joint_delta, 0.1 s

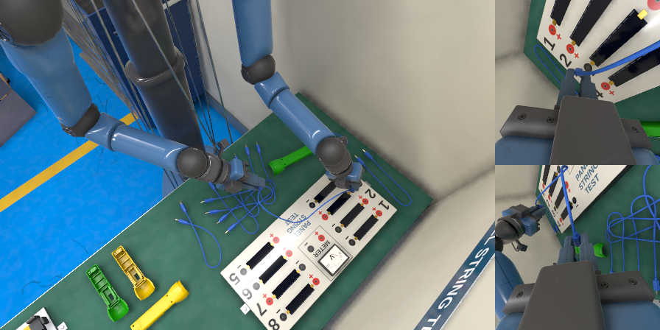R joints -32 -21 113 23 -46 50, 369 44 172, 45 62 -64, -24 -61 -76, 12. L joints 0 2 88 -23 -68 -54, 530 300 105, 36 36 -86, -75 -44 -50, 12. Torso joints 831. Base. Camera 631 -183 1011, -35 25 -90, 59 81 -1

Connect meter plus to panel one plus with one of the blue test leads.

R503498502503498496488 L496499502497498503488 B502515500
